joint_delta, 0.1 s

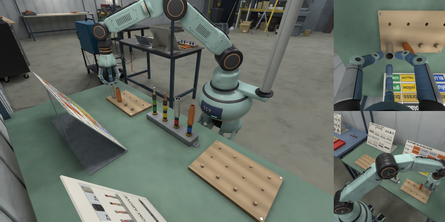R joints 42 40 67 7 66 -105, 451 -408 119, 1 0 -100, 49 87 0, 32, tips 0 -24 147, 21 12 147, -21 12 147. Torso joints 251. Base. Camera 833 404 496, -59 -58 -56, -71 70 2

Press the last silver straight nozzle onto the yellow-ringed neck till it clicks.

R499502502500496500501i500500500m500500500 B500500500
